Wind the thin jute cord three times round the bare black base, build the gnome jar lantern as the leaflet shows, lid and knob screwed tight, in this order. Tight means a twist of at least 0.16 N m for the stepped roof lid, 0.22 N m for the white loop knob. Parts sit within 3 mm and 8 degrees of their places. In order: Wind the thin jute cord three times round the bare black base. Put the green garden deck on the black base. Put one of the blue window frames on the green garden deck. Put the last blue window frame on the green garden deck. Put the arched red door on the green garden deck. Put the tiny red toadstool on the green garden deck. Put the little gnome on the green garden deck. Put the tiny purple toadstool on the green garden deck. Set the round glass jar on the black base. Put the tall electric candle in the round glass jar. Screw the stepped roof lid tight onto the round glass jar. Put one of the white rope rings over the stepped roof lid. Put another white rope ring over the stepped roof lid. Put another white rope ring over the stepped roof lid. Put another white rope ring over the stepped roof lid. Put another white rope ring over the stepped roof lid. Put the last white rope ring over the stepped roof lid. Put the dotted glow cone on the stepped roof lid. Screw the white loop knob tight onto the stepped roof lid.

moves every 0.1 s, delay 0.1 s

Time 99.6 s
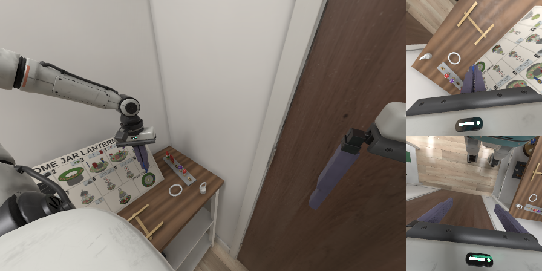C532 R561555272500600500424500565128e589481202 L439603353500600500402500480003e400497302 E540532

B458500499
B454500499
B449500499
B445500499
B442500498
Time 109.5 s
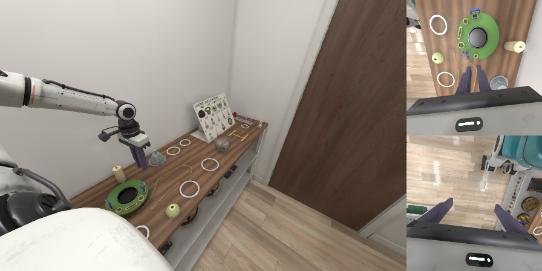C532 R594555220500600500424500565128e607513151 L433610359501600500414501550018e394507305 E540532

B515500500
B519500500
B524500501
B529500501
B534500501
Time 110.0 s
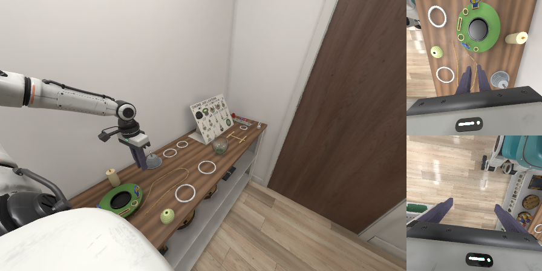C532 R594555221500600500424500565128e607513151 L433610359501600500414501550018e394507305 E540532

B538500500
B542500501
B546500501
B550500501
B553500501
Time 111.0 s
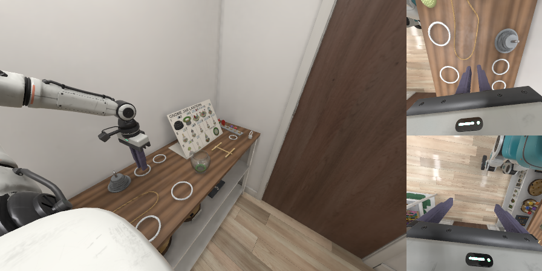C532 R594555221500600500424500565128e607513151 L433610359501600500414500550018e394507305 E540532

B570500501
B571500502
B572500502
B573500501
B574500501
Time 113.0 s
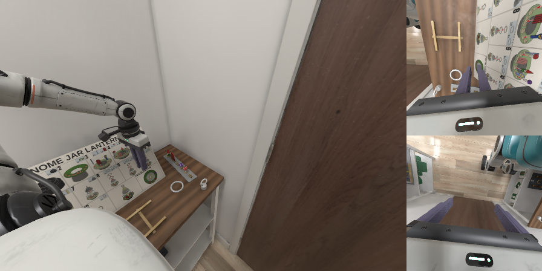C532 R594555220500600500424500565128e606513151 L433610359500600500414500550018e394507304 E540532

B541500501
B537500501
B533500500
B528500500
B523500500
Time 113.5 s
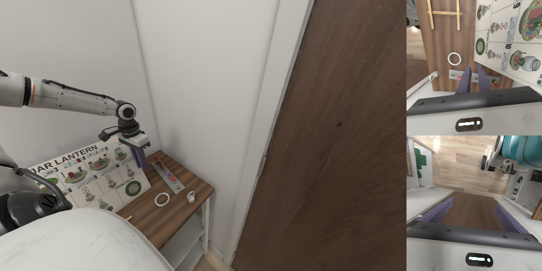C532 R594555220500600500424500565128e606513151 L433610359500600500414500550018e394507304 E540532

B518500501
B513500501
B508500500
hold
hold
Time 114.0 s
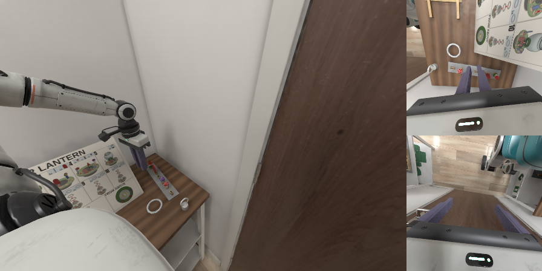C532 R594555220500600500424500565128e606513151 L433610359500600500414500550018e394507304 E540532

hold
hold
hold
L500498506500513500500
L500495512500527500500
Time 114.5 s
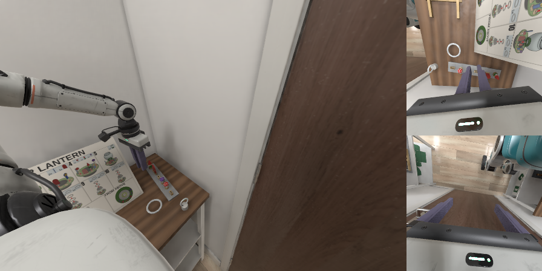C532 R594555220500600500424500565128e606513151 L433610359501600500414501550018e394507305 E540532

L500494517500540500500
L500495521501549501500
L500497524501553501500e500523513
L500499525500553500500e502526515
L499501525500553500500
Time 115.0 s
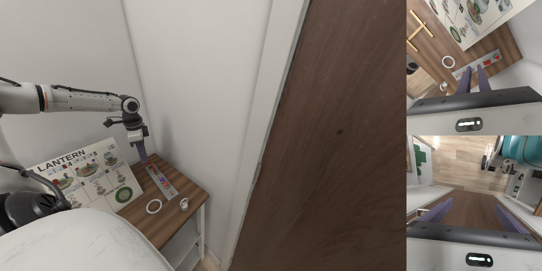C532 R594555220500600500424500565128e607513151 L433607369500600500473500596018e393517309 E540532

L500501525501554500500
L500504524501552501500
L499511521501546501500e508565514
L499525514500530500500
L501534508501515500500
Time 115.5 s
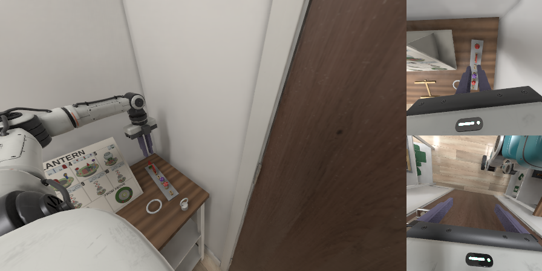C532 R594555220500600500424500565128e606513151 L432609382500600499563500577018e395543317 E540532

L500536503501506501500
L501530501
L501518500
L500506500
hold
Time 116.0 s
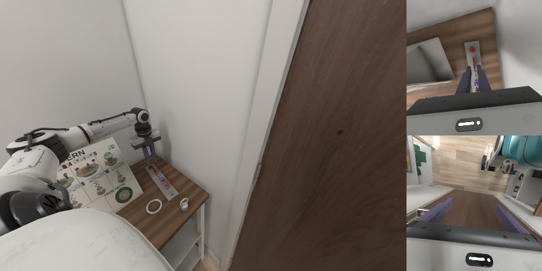C532 R594555220500600500424500565128e606513151 L433625383500600500574500568018e397553317 E540532

hold
hold
L500510501500501500500
L500520502500502500500
L500524501
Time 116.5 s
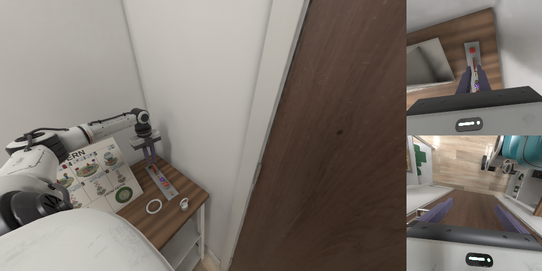C532 R594555221500600500424500565128e606513151 L433627384500600500574500567018e397554318 E540532

L500523501
L499520500
L500515500
L500508500
hold
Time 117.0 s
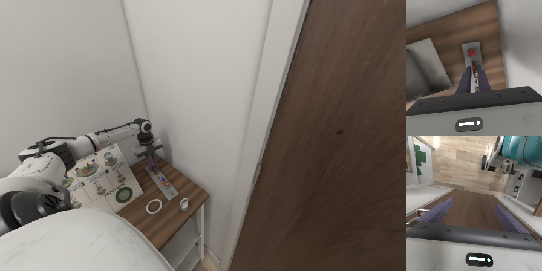C532 R594555220500600500424500565128e606513151 L433638384500600500575500566018e399560318 E540532

hold
L500500500500500500482
hold
hold
hold
hold
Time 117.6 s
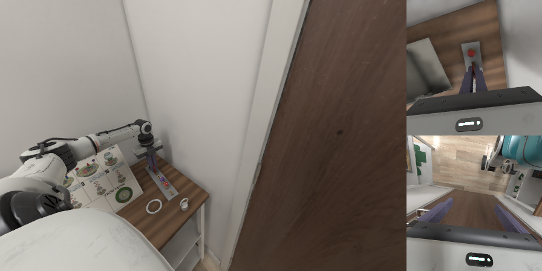C532 R594555220500600500424500565128e606513151 L433639384500600500575500566003e399561318 E540532

hold
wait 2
L500490500
L500479500
L500469500
L500463500
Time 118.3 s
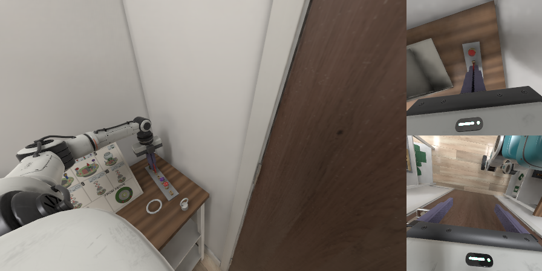C532 R594555220500600500424500565128e607513151 L433634384500600500575500566003e399558317 E540532

L500460500
L501459499500499500500
L502461495500493500500
L503464489500486500500
L505476480500474500500e490449491
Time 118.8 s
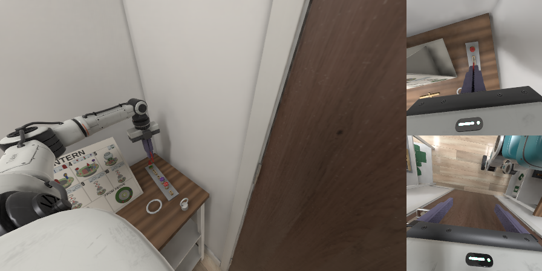C532 R594555220500600500424500565128e606513151 L433613383500600501572500570003e396548317 E540532

L508488472499463499500
L509495467499456498500
L510497464499451499500
L510497463500449499500
L510497463499449499500
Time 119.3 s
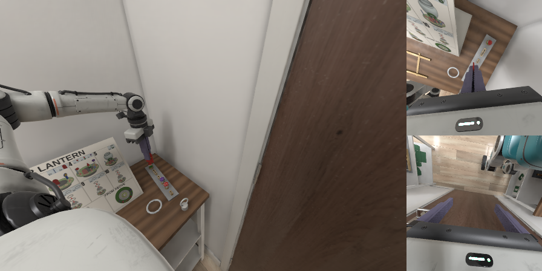C532 R594555220500600500424500565128e607513151 L437606368500600501510499600003e392522310 E540532

L509497468499457499500
L507498476499468500500
L504499486499480500500
L502500495
L501501499500498499500
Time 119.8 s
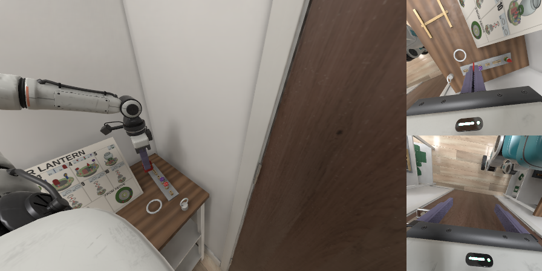C532 R594555221500600500424500565128e606513151 L441604354499600500443499582003e392510303 E540532

L500500500
L499500500500500500500
hold
L500500500 B498500500
B495500500
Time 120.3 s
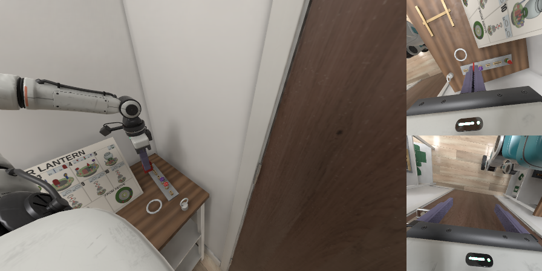C532 R594555220500600500424500565128e606513151 L441604353500600500442500581003e392510303 E540532

B491500500
B487500500
B482500500
B477500500
B473500499
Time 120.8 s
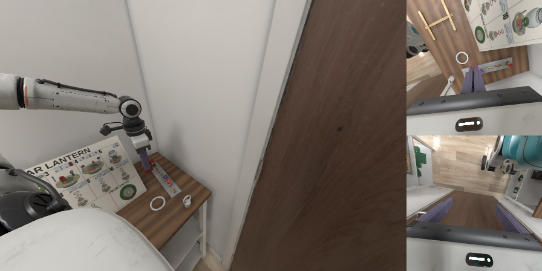C532 R594555220500600500424500565128e606513151 L441604353500600500442500581003e392510303 E540532

B469500499
B465500500
B460500500
B457500499
B453500499
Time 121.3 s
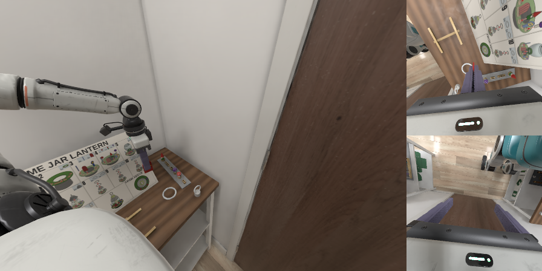C532 R594555220500600500424500565128e606513151 L441604353500600500442500582003e392510303 E540532

B450500500
B447500500
B444500499
L500500500 B441500499
B438500499
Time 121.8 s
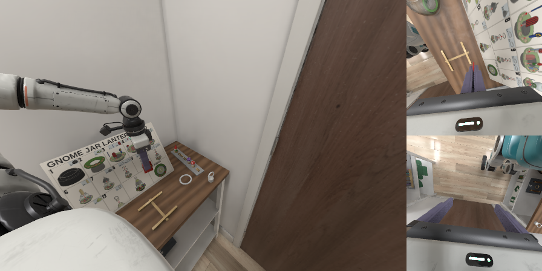C532 R594555220500600500424500565128e606513151 L441604353500600500442500582003e392510303 E540532

B435500499
B433500499
B431500499
B430500499
B429500500
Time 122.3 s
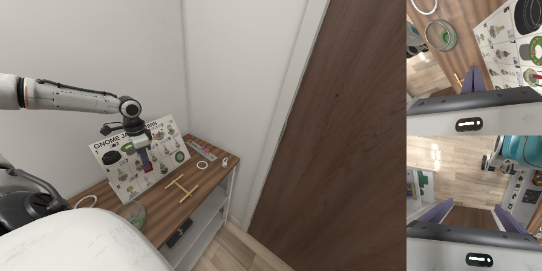C532 R594555220500600500424500565128e606513151 L441604353500600500442500581003e392510303 E540532

B427500500
B426500499
B426500499
B426500499
B425500499
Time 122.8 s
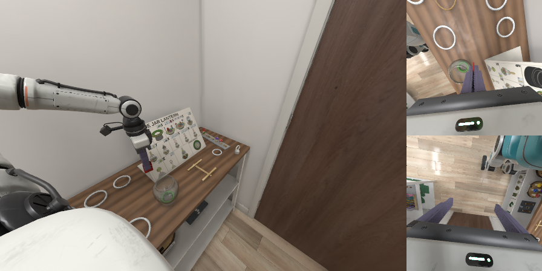C532 R594555221500600500424500565128e607513151 L441604353500600500442500582003e392510303 E540532

B425500499
B426500499
B427501499
B428501499
B429500499
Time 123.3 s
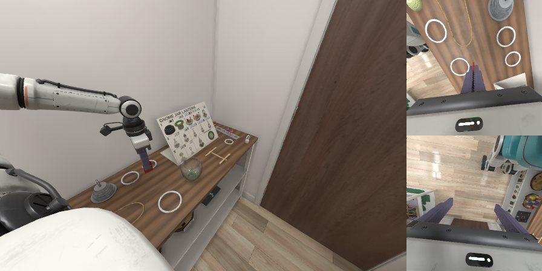C532 R594555221500600500424500565128e606513151 L441604353500600500442500581003e392510303 E540532

B431499499
B433500499
B435500499
B437500500
B439500500
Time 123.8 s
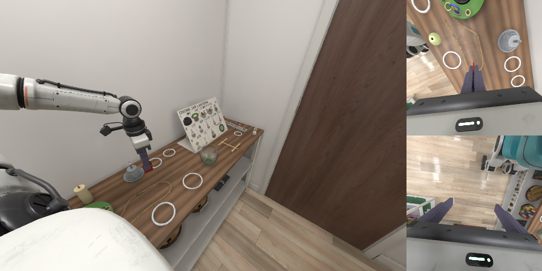C532 R594555220500600500424500565128e606513151 L441604353500600500442500581003e392510303 E540532

B442500499
B446500499
B449500499
B452500500
B455500500
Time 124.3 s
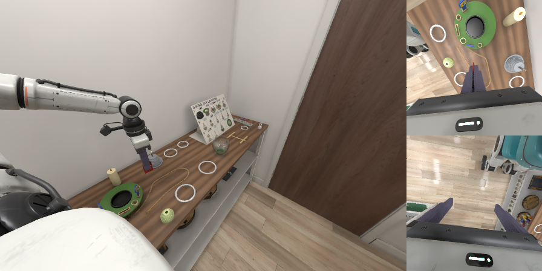C532 R594555220500600500424500565128e607513151 L441604353500600500442500582003e392510303 E540532

B459500500
B464500499
B468500499
B472500499
B476500500
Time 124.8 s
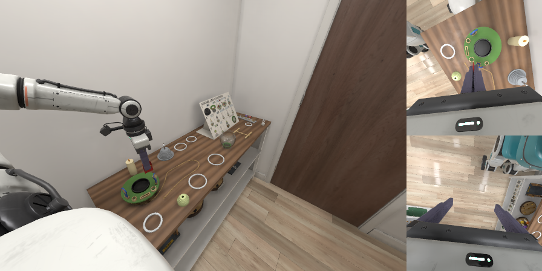C532 R594555221500600500424500565128e607513151 L441604353500600500442500582003e392510303 E540532

B480500500
B484500500
B489500500
B494500500
hold
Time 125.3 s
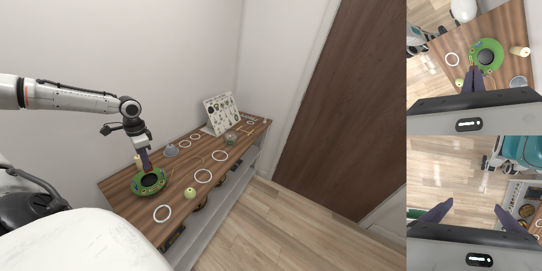C532 R594555221500600500424500565128e607513151 L441604353500600500442500582003e392510303 E540532

hold
hold
hold
L504508496500499500500
L508517493
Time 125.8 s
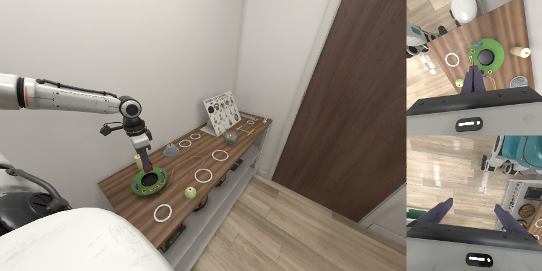C532 R594555220500600500424500565128e606513151 L441604353500600500442500582003e392510303 E540532

L507520494500499500500
L504518497
L502510499
L501503500
hold
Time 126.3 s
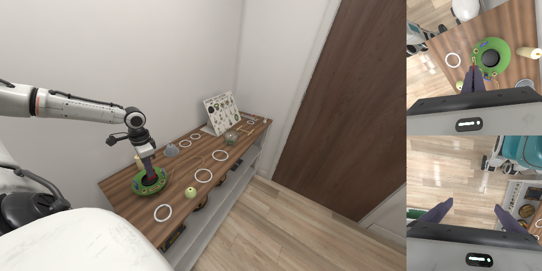C532 R594555220500600500424500565128e607513151 L444613351500600500441500581003e392514306 E540532

hold
hold
L498508499
L497517498
L498523499
L500524500
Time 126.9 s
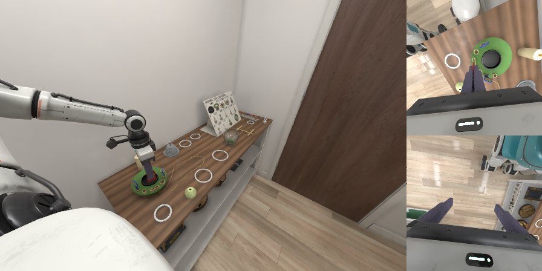C532 R594555221500600500424500565128e606513151 L443616350500600500441500581003e392515307 E540532

L500522500
L500518500
L500510500
hold
L500500500
